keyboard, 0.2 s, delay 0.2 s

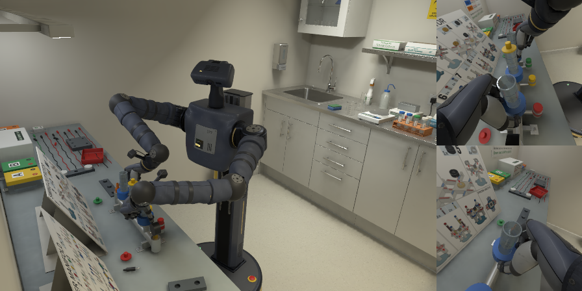R -339 688 1193, -31 91 -27, -66 0 75, 36, tips 15 12 125, 16 81 126, 6 44 74, -10 40 66, -21 39 59. L -233 688 1017, 23 91 34, 82 0 -57, 35, tips 15 -12 124, 14 -81 126, 7 -43 74, -10 -40 66, -21 -39 60. Base. Camera 793, 1 38 93, 100 -4 0

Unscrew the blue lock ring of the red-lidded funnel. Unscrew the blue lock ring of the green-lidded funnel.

R> q2 x17 thumb 0 8 -1 index 0 -7 -1 middle 0 0 -1 ring 1 0 -1 little 0 0 -1 L> q2 x18 thumb 1 -6 -1 index 1 6 -1 middle 0 0 -2 ring 0 0 -1 little 1 0 -2
